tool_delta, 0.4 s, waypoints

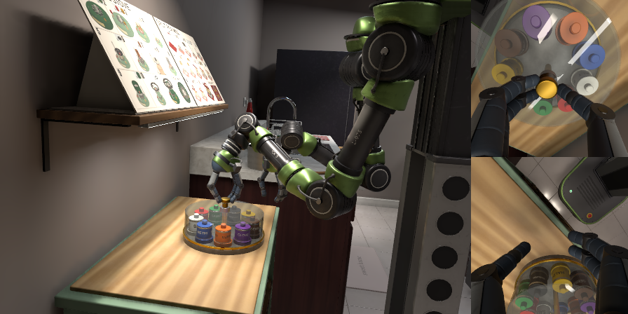R 149 358 1257, 1 100 0, 67 -1 -74, 53, tips 0 -36 146, 12 34 146, -12 34 147. L -17 333 1109, 0 100 0, -92 0 -40, 22, tips 0 18 146, 12 -22 146, -12 -21 146. Base. Camera 477, 1 18 98, 100 -5 0

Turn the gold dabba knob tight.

R500500500500500500499t500500500i500500500m500500499 L499499500499500596483t500468481i500527489m500527488 B500500500
